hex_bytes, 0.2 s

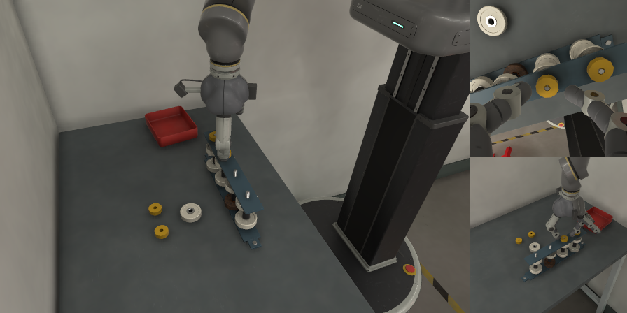R -12 495 651, 0 100 0, 3 0 100, 39, tips 0 -32 176, 30 124 157, 0 29 178, -30 124 157. Base. Camera 629, 2 63 77, 100 -2 0

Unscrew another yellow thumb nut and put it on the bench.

7F88008897FE7FD813BF7800800800800800800800800800800800800800800800
